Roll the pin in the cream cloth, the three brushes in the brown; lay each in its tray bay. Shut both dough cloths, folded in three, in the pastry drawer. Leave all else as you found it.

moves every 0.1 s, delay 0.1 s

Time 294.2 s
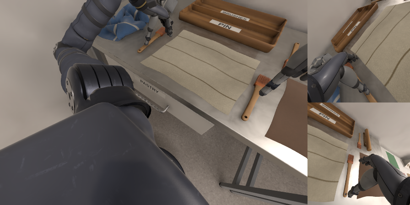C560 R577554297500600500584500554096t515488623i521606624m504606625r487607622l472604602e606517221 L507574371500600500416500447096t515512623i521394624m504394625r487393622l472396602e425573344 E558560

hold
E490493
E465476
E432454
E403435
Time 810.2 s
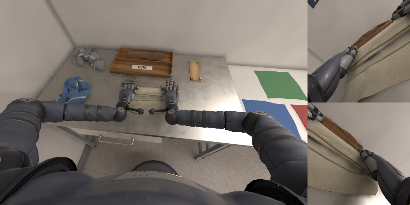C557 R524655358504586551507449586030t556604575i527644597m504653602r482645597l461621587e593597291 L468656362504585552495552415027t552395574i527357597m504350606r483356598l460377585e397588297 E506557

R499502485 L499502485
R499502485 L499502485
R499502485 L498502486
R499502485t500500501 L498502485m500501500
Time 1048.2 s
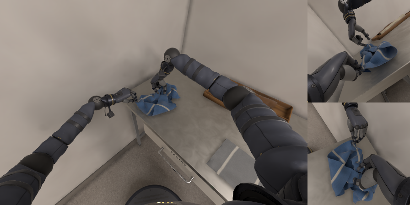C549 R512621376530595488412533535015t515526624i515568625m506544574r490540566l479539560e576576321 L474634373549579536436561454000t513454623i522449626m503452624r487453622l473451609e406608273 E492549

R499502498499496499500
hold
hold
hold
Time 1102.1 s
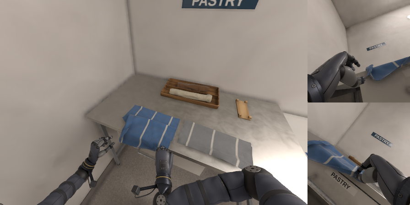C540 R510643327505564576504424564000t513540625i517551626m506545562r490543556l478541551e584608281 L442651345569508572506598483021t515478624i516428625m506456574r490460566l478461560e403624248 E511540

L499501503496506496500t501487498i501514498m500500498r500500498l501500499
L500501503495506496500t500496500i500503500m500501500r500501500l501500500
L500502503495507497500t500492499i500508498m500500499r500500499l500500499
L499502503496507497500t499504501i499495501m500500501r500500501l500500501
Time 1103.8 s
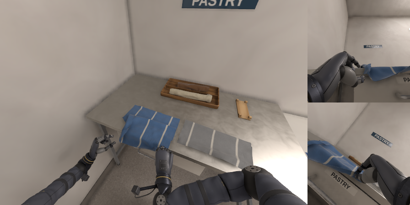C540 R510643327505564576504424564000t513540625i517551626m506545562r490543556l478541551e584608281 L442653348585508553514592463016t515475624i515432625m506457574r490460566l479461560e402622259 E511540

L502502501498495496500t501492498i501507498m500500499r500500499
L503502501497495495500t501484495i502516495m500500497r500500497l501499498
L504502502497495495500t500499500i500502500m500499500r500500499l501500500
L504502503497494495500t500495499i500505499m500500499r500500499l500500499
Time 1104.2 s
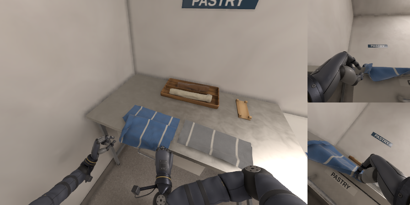C540 R510643327505564576504424564000t513540625i517551626m506545562r490543556l478541551e584608281 L443654349581505558522589461000t516462621i517445622m506457572r490460564l479461558e404624256 E511540

L504501503497494495500t499510503i498489503m500500502r500500502l500500502
L504501502497495495500
L504501502497495495500
L504500503497494496500
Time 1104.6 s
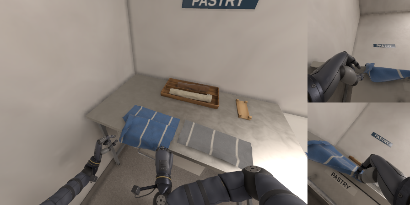C540 R510643327505564576504424564000t513540625i517551626m506545562r490543556l478541551e584608281 L444655351576502564532585459009t515470624i515436625m506456574r490460566l479461560e407627253 E511540

L505500503497495496500
L505501503498497497500
L505500504499498498500
L506499504
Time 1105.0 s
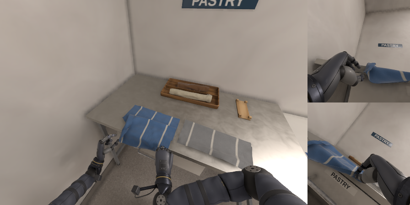C540 R510643327505564576504424564000t513540625i517551626m506545562r490543556l478541551e584608281 L446655352572500569539582458011t515471624i515435625m506456574r490460566l479461560e410628251 E511540

L506499504
L507499504
L507499504
L506499504
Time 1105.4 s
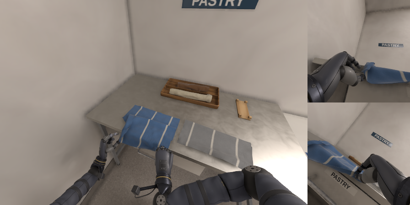C540 R510643327505564576504424564000t513540625i517551626m506545562r490543556l478541551e584608281 L449654354572500569540582458011t515471624i515435625m506456574r490460566l479461560e412629252 E511540

L505499503
hold
hold
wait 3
L500498500t500495500i500504500
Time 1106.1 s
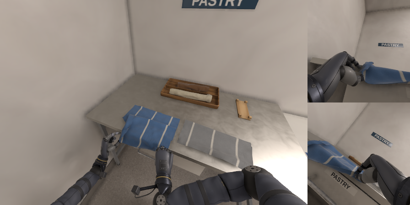C540 R510643327505564576504424564000t513540625i517551626m506545562r490543556l478541551e584608281 L451654355572500569540582458011t515471624i515435625m506456574r490460566l479461560e413630252 E511540

L500497500
L500497500i500504500
L500497500t500496500i501505500
L501497500
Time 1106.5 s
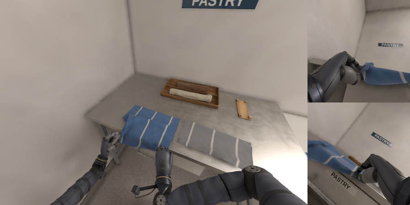C540 R510643327505564576504424564000t513540625i517551626m506545562r490543556l478541551e584608281 L451653355572500569540582458005t515467624i515438625m506456574r490460566l479461560e413629252 E511540

L501498500t500497500i501505500
Lt500496500i500505500
hold
Lt499496500i500505500
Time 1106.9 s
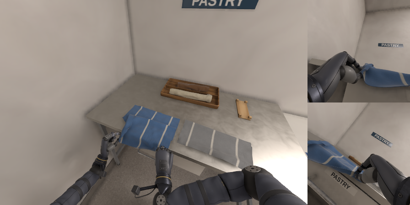C540 R510643327505564576504424564000t513540625i517551626m506545562r490543556l478541551e584608281 L451652355572500569540582458000t515463624i516444626m506456574r490460566l479461560e412629252 E511540

Lt500496500i501505499
Lt500496500i501506499
Lt500494500i501506498
Lt500493499
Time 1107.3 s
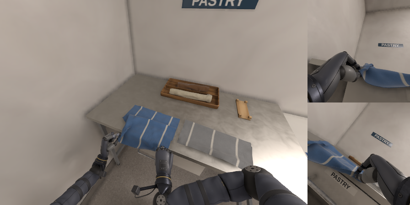C540 R510643327505564576504424564000t513540625i517551626m506545562r490543556l478541551e584608281 L451652355572500569540582458000t515461625i516446626m506456574r490460566l479461560e412629252 E511540

Lt500495499i500503499
Lt501486495i502514495m500500499r500500499l500500499
Lt503476489i505525489m500500497r500500497l500500497
Lt504468484i507532483l501500497
Lm500500497r500500497
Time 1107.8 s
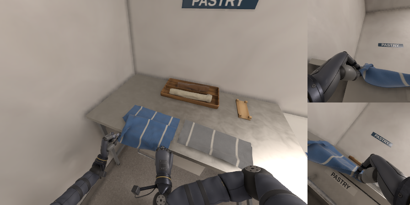C540 R510643327505564576504424564000t513540625i517551626m506545562r490543556l478541551e584608281 L451652355572500569540582458000t515460625i516447626m506456573r490460565l478461559e412629252 E511540

Lm500500497r500500497l501499498
Lm500500497l500500498
Lm500500497r500500497l500500498
Lm500500497r500500497l500500498
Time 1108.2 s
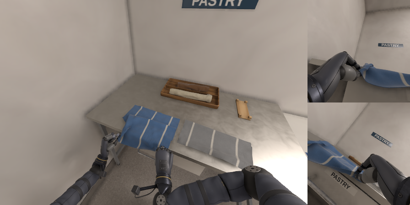C540 R510643327505564576504424564000t513540625i517551626m506545562r490543556l478541551e584608281 L451652355572500569540582458000t515460625i516448626m506456569r490460561l479460556e412629252 E511540

L499499499501499501500m500500497l500499498
L497498498502499503500m500500497r500499498l500499498
L496497498502498504500m500500497r500499498l500499498
L494497498503498505500m500499498l500499498
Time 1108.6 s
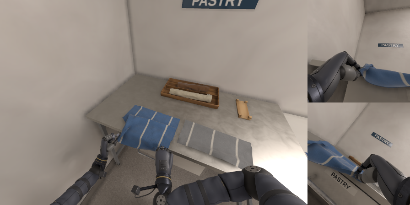C540 R510643327505564576504424564000t513540625i517551626m506545562r490543556l478541551e584608281 L450652355571501570539583460000t515460625i516448626m506456565r490460558l478459553e412629251 E511540

L494497498503498506500r500499499
L494496498503497507500m500499499
L494495499503497507500r499499499
L495495500503498507500r499499499
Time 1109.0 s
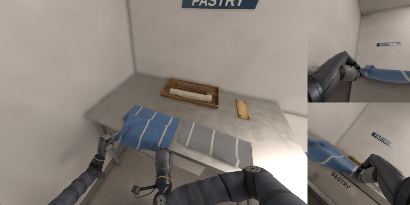C540 R510643327505564576504424564000t513540625i517551626m506545562r490543556l478541551e584608281 L448651354568504573532588465000t515460625i516448626m506455563r490459557l478458551e410628249 E511540

L496496500502498507500r499499499
L496495500501498507500
L495494501501499507500r500499500
L495494501500499507500
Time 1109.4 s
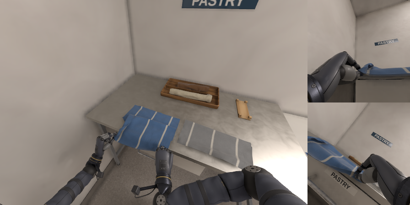C540 R510643327505564576504424564000t513540625i517551626m506545562r490543556l478541551e584608281 L446649354565509575524592469000t515460625i516448626m506455563r490458556l478458551e407627248 E511540

L496494501500498507500
L496493501500498508500
L496493501500499508500
L496493501500499508500
